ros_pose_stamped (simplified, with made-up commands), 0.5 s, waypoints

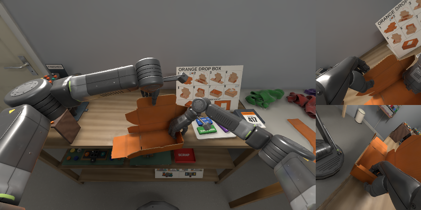R 456 -114 826, 0 -8 -100, -19 98 -8, 15, tips 15 37 122, 21 67 125, 4 68 124, -12 66 121, -28 67 109. L 498 19 1050, 5 1 -100, -99 -10 -5, 20, tips 15 -30 124, 21 -64 125, 4 -64 125, -13 -65 122, -28 -67 110. Base. Head 0 42. Camera 90 -1 1408, 72 0 -69, 0 -100 0
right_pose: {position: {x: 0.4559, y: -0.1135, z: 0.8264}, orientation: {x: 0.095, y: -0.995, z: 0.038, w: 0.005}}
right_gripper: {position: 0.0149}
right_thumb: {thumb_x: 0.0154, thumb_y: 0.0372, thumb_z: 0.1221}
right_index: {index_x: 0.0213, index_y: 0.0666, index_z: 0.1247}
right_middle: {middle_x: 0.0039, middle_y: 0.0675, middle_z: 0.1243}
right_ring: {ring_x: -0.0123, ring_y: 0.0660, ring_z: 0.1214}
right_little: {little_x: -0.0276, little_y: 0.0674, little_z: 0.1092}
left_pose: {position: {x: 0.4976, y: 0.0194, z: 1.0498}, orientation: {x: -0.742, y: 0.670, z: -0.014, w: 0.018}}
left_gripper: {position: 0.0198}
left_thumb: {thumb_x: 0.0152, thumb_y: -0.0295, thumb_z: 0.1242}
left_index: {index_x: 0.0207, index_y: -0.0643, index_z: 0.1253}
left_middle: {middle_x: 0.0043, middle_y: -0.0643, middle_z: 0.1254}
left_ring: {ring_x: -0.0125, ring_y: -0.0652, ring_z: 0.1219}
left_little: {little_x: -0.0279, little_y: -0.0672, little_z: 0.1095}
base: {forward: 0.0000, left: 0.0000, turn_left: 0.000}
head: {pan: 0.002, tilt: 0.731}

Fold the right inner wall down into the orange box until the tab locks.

right_pose: {position: {x: 0.4581, y: -0.1125, z: 0.8853}, orientation: {x: 0.095, y: -0.995, z: 0.043, w: 0.001}}
right_gripper: {position: 0.0196}
right_thumb: {thumb_x: 0.0153, thumb_y: 0.0322, thumb_z: 0.1239}
right_index: {index_x: 0.0214, index_y: 0.0665, index_z: 0.1256}
right_middle: {middle_x: 0.0039, middle_y: 0.0672, middle_z: 0.1254}
right_ring: {ring_x: -0.0123, ring_y: 0.0660, ring_z: 0.1215}
right_little: {little_x: -0.0276, little_y: 0.0655, little_z: 0.1092}
left_pose: {position: {x: 0.4976, y: 0.0196, z: 1.0498}, orientation: {x: -0.742, y: 0.670, z: -0.014, w: 0.018}}
left_gripper: {position: 0.0197}
left_thumb: {thumb_x: 0.0151, thumb_y: -0.0288, thumb_z: 0.1245}
left_index: {index_x: 0.0210, index_y: -0.0645, index_z: 0.1254}
left_middle: {middle_x: 0.0043, middle_y: -0.0641, middle_z: 0.1253}
left_ring: {ring_x: -0.0131, ring_y: -0.0646, ring_z: 0.1219}
left_little: {little_x: -0.0278, little_y: -0.0672, little_z: 0.1095}
base: {forward: 0.0001, left: -0.0002, turn_left: 0.000}
